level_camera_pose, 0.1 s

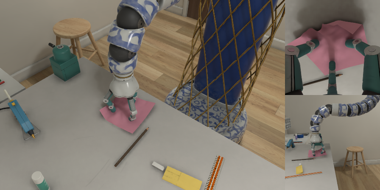R -54 604 557, 0 100 0, 100 0 -2, 67, tips 0 -42 147, 36 20 146, -36 20 146. Camera 618, 0 69 72, 100 -1 0
R486651389500600500600500498067t500500500i500500500m500500500

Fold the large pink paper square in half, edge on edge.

R490652393500600500600500498068i501501500m500501500
